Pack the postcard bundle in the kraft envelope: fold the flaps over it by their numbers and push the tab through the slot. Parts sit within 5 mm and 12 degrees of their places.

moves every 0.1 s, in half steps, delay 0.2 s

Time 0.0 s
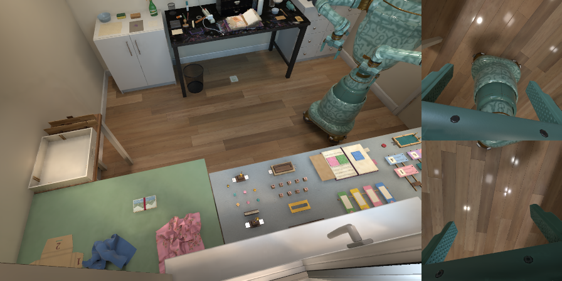C557 R707750596501600500558500419110e684685665 L744755531499600500442499581110e798683485

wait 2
B501499500
B502499501
R500500500 B503498501
L500500500 B504497501
B505496502
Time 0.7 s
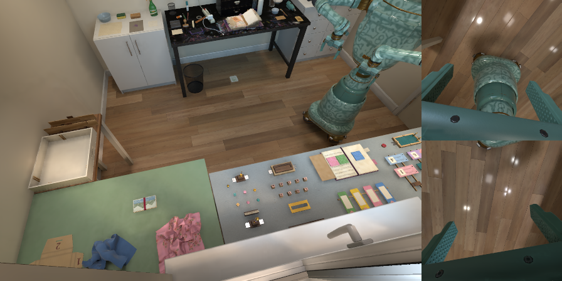C557 R706750596501600500558500419110e683685664 L744755530499600500441499581110e798683485

B506496502
B507495502
B508495502
B510494503
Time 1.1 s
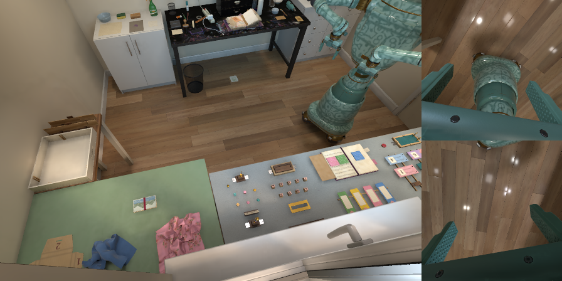C557 R703750595501600500559500419110e680685664 L741756530499600500441499581110e795683485

B511493503
B511492504
B512492504
B513491504
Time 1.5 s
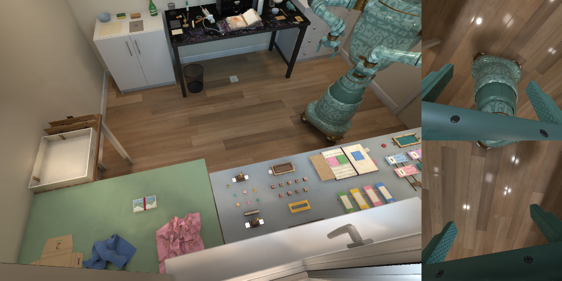C557 R698750594501600500560500420110e674685662 L736756529499600500440499580110e791683485

B514491504
B514490504
B515489505
B517489505
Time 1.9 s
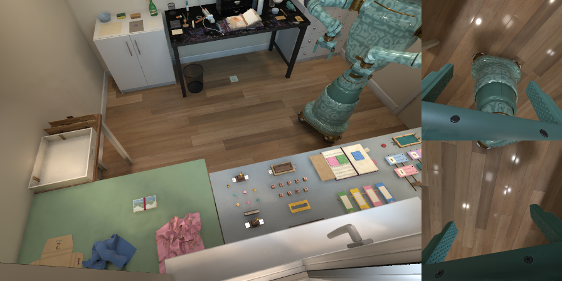C557 R691750593501600500561500420110e666685660 L730756528499600500439499579110e786683484

B518489505
B518488506
B519487506
B520486506
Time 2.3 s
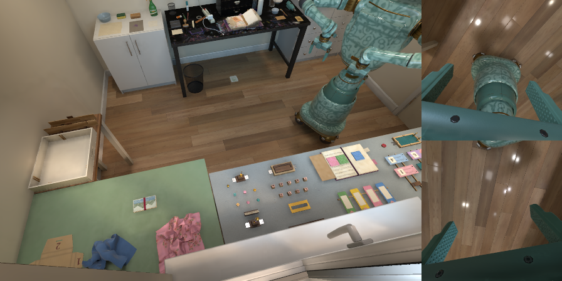C557 R682750590501600500562500421110e656685658 L723756527499600500438499578110e779683484

B520486506
B521486507
B522485507
B523484507
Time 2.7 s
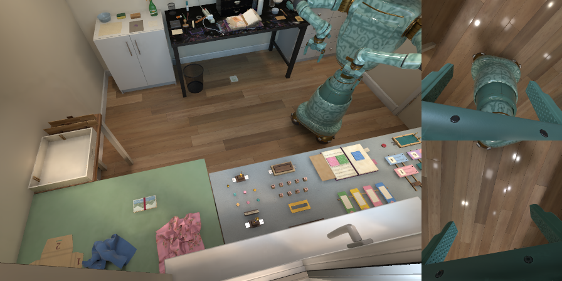C557 R672750588501600500563500423110e645685654 L714755525499600500436499577110e771683483

B524484507
B524484507
B524484508
B525483508
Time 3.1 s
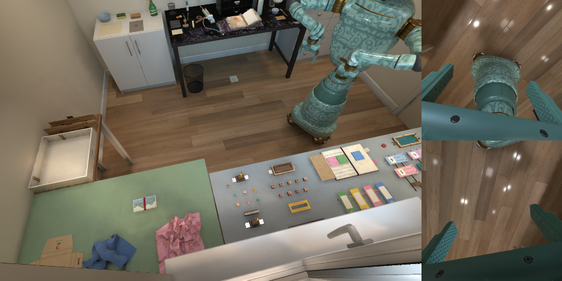C557 R660750585501600500565500424110e632685651 L703756523499600500435499576110e761683482

B526482508
R498500501 B526482508
B527483508
L503498500 B528482508
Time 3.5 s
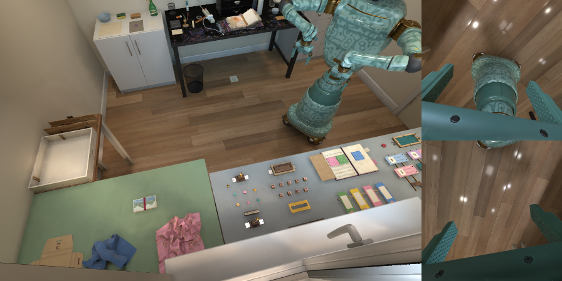C557 R648750581501600500567500426110e618685646 L692756520499600500433499574110e751683481

B528481509
B528481509
B529481509
B530480509
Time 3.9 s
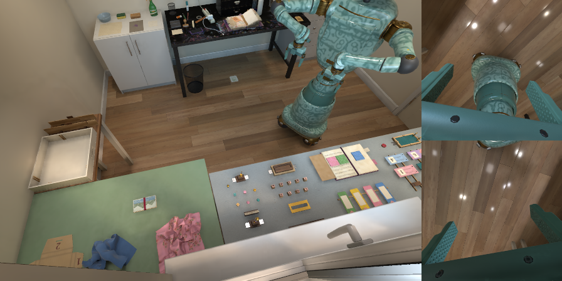C557 R634750576501600500569500427110e602685641 L680755516499600500431499572110e740683479

B529480509
B529480509
B530480509
B530480509
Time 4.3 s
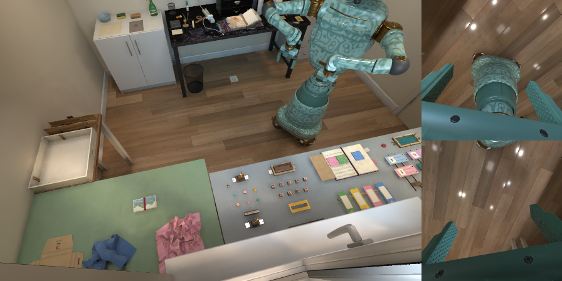C557 R620750571501600500571500429110e586685635 L668755512499600500429499571110e729683476

B530480509
B531480509
B531479510
B530479510
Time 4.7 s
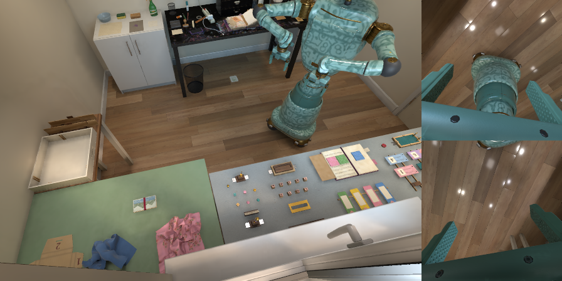C557 R606750565501600500573500431110e570685628 L655755508499600500427499569110e717683473

B530480509
B531480509
B531479510
B530480509
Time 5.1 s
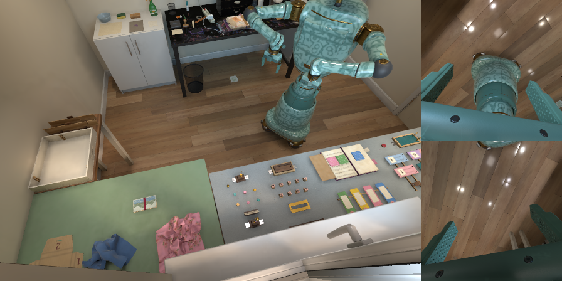C557 R591750559501600500574500433110e554685620 L642755503499600500425499567110e705683470

B530480509
B530480509
B530479510
B530480509
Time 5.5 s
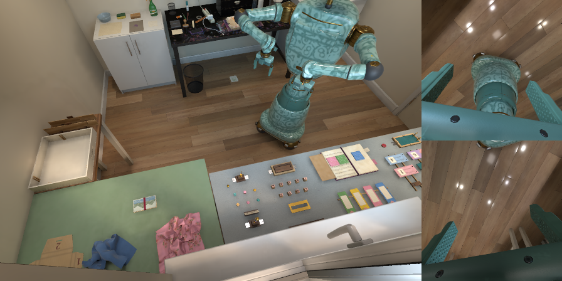C557 R577750552501600500576500435110e538685613 L630755498499600500423499564110e693683467

B529480509
B529481509
B529481509
B529481509
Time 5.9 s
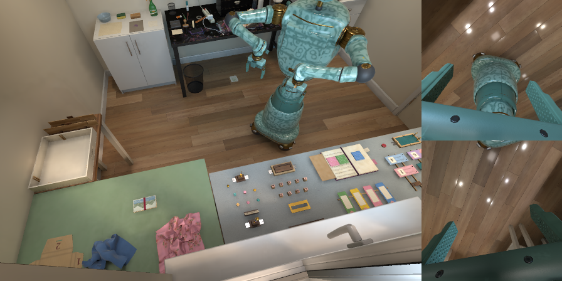C557 R563750546501600500578500438110e523685605 L617755493499600500422499562110e682683464

B528481508
B528481508
B527481509
B527482509
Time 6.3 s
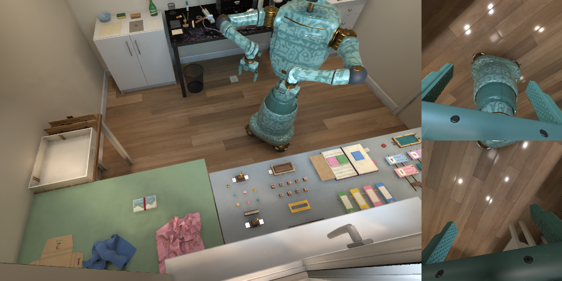C557 R550750539501600500580500440110e508685597 L606755487499600500420499560110e671683460

B526483508
B526483508
B525483508
B525483507
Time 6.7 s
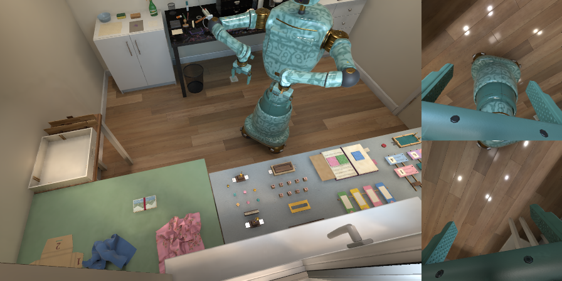C557 R539750532501600500581500442110e495685589 L595755482499600500419499558110e661683456

B524484507
B523484507
B523484507
B522485507
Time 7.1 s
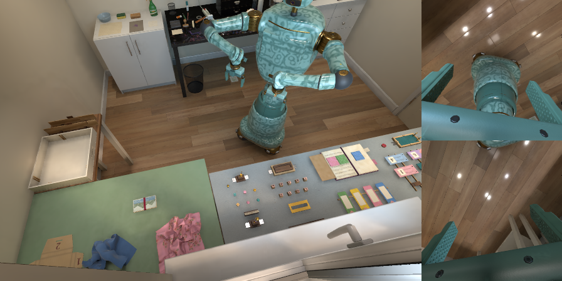C557 R528750525501600500582500443110e483685582 L586755477499600500417499556110e652683452

B522486507
B521486506
B520487506
B519487506
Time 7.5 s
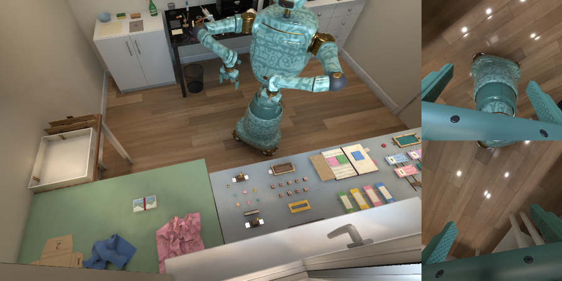C557 R518750519501600501584500445110e472685575 L577755472499600500416499555110e644683449

B518488506
B517488505
B517489505
B516490505
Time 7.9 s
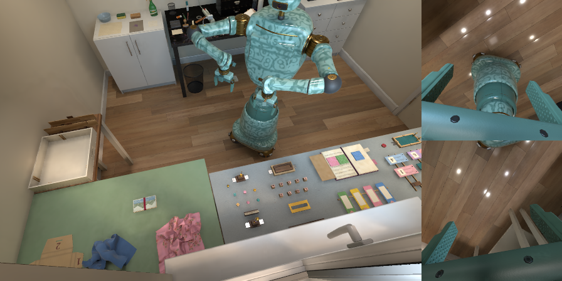C557 R511750514501600501584500447110e464685569 L570755468499600500415499553110e637683446

B514490505
B513490504
B513491504
B512492503
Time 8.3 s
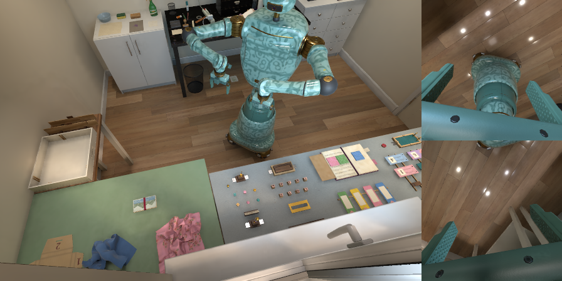C557 R504750510501600501585500448110e456685564 L564755464499600500415499552110e632683443

B511493503
B510494503
B509494503
B508494503
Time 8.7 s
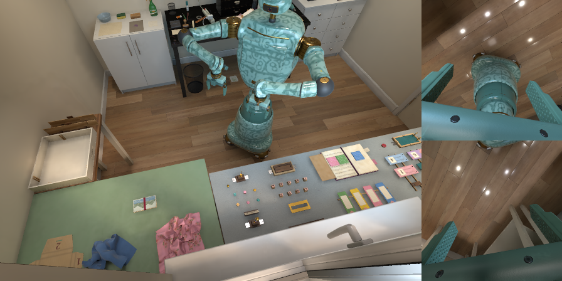C557 R499750507501600501586500449110e451685560 L560755461499600500414499551110e628683441

B507495502
B506496502
B505497502
B504497501
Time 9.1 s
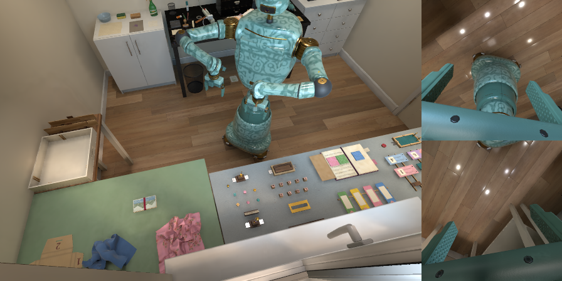C557 R496750504501600501586500449110e448685558 L557755460499600500414499551110e625683440

B503498501
hold
B501499500
hold
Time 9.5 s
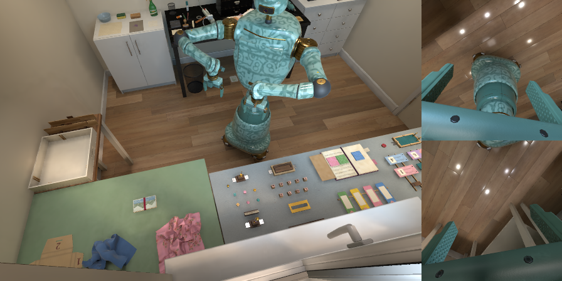C557 R495750503501600501586500449110e446685556 L556755459499600500414500550110e624683439

hold
hold
hold
hold
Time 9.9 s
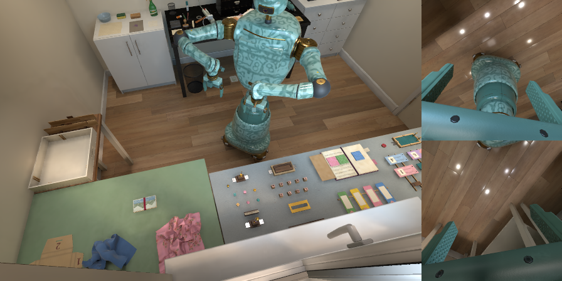C557 R495750504501600500586500449110e446685557 L556755459499600500414499550110e624683439

B500499500
B502498501
B503496502
B504494504
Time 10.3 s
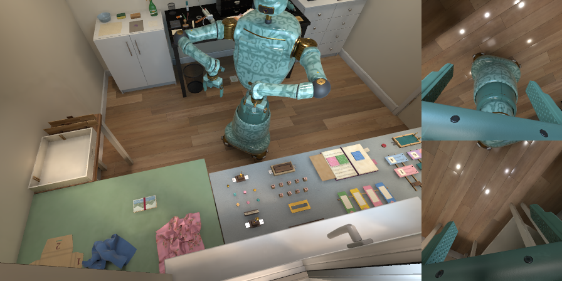C557 R495750504501600500586500449110e446685556 L556755459499600500414499550110e623683439

B506492505
B508491506
B509489506
B510486507
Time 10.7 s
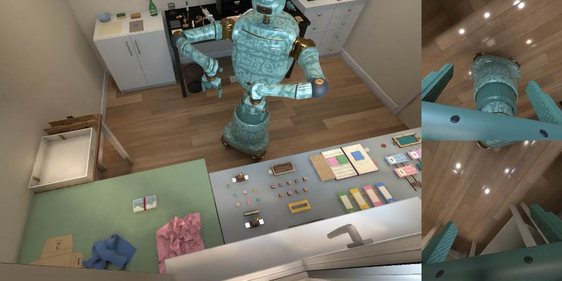C557 R491750502501600500587500451110e442685554 L553755458499600500413499549110e621683439

B511484509
B512483510
B514482511
B516480512
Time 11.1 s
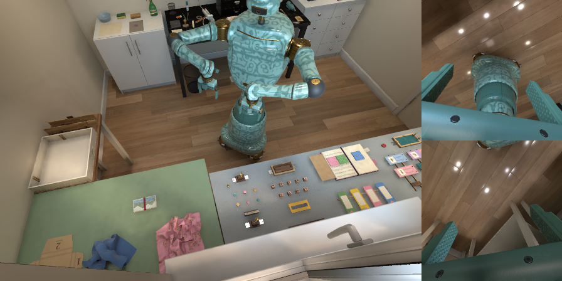C557 R485750499501600500588500453110e434685550 L548755457499600500412499547110e616683440

B517478513
B517476513
B519475514
B520474515
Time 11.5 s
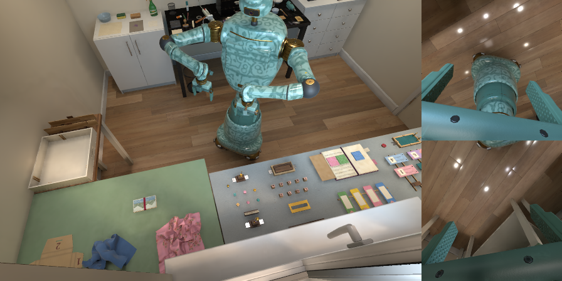C557 R476750494501600501590500456110e423685543 L540755454499600500410499543110e609683440

B521472516
B522471517
B523470518
B524468519
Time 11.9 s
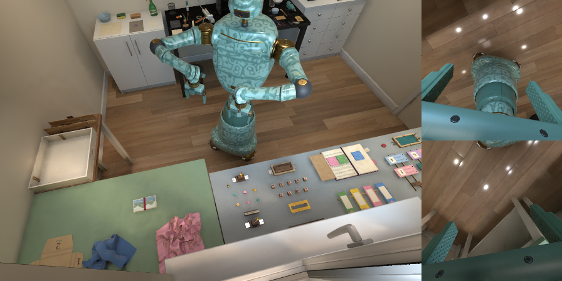C557 R464750487501600501592500461110e409685533 L530755450499600500408499539110e600683439

B525467519
B526466520
B527465520
B527465520
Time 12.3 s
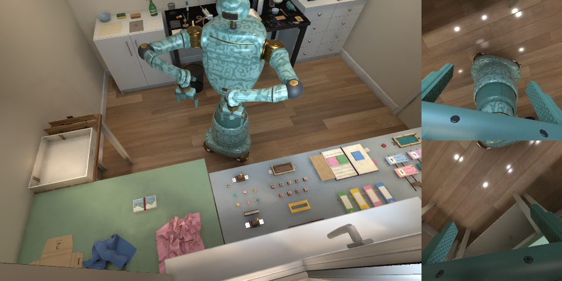C557 R451750478500600501594500466110e393685521 L519755445499600499406499534110e589683438

B528464521
B529463522
B529462522
B530461523
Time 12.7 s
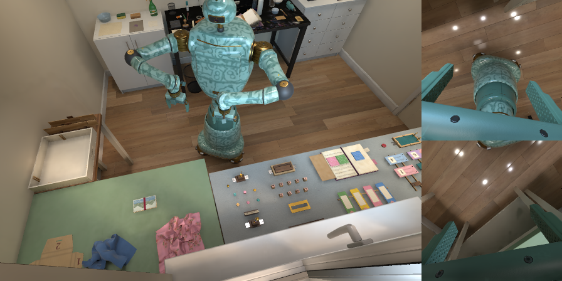C557 R437750467500600501596500472110e377685507 L507755439499600499404499528110e577683437

B530461523
B530461523
B530461523
B531461523
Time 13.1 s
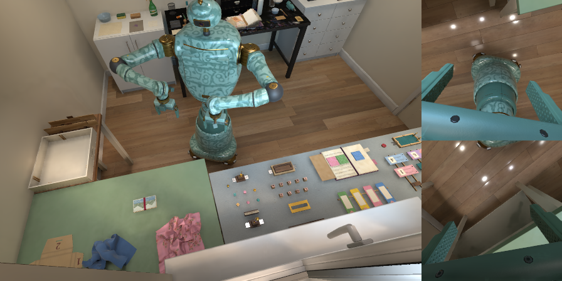C557 R422750455500600501598500479110e360685490 L494755431499600499402499521110e565683434

B531460523
B531460523
B530460523
B531460523
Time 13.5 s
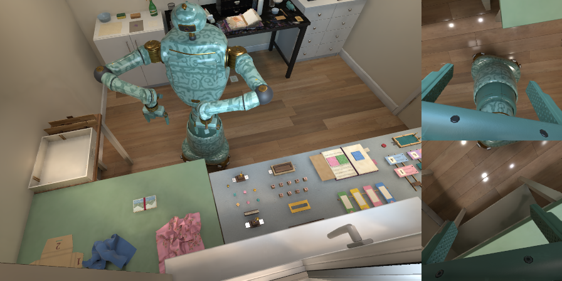C557 R409750441500600501599500486110e344685472 L482755422499600499401499514110e552683430

B531460523
B530461523
B530461523
B529462522
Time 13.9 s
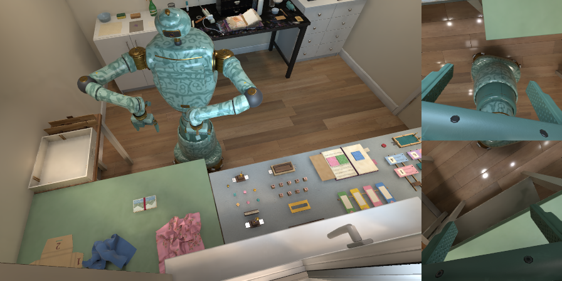C557 R396750426500600501600500493110e329685452 L470755413499600499400499507110e540683425

B529462522
B528463522
B528464521
B527465520
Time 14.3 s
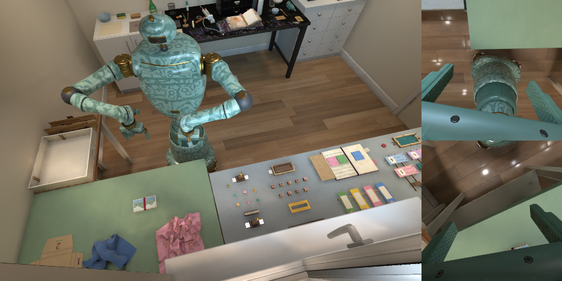C557 R385750412500600501600500499110e316685433 L460755403499600499400499500110e528683420

B527465520
B526466520
B525468519
B523469518
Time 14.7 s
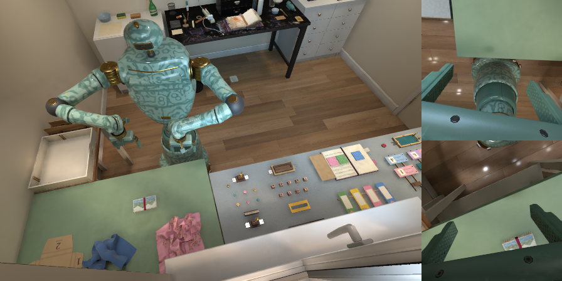C557 R375750397500600501600500505110e305685415 L451755394499600499400499494110e518683415

B523470518
B522471517
B521472516
B520474515
